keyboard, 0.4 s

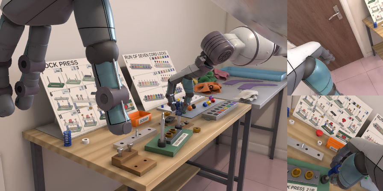R 138 273 931, -1 100 0, -74 -1 67, 15, tips 21 42 153, 34 77 154, 9 77 154. L -86 81 268, 0 100 0, 88 0 -47, 119, tips 22 14 152, 30 -130 154, 6 -130 154. Base. Camera 387, 0 24 97, 100 -2 0

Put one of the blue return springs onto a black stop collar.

R> f38 x14
